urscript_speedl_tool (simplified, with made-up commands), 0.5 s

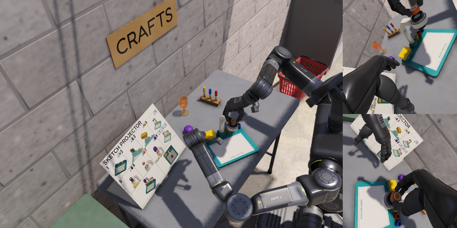R 187 1039 971, -2 100 1, -97 -2 24, 21, tips 14 26 124, 23 63 126, 6 62 125, -10 43 56, -22 41 51. L 28 1104 860, 0 100 0, -16 0 -99, 96, tips 15 12 123, 21 -106 124, 4 -106 125, -13 -107 122, -28 -104 102. Base. Camera 1277, -7 70 71, 99 10 0

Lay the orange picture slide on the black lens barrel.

right: speedl(in_tool([-0.002, -0.001, 0.000, 0.00, 0.00, 0.00]), a=5)
right: rq_move(239)
right: set_thumb([0.000, 0.000, 0.000])
right: set_index([0.000, 0.000, 0.000])
right: set_middle([0.000, 0.000, 0.000])
right: set_ring([0.000, 0.000, 0.000])
right: set_little([0.000, 0.000, 0.000])
left: speedl(in_tool([0.000, 0.000, 0.000, 0.00, 0.00, 0.00]), a=5)
left: rq_move(0)
left: set_thumb([0.000, 0.000, 0.000])
left: set_index([0.000, 0.000, 0.000])
left: set_middle([0.000, 0.000, 0.000])
left: set_ring([0.000, 0.000, 0.000])
left: set_little([0.000, 0.000, 0.000])
set_base([0.000, 0.000, 0.000])
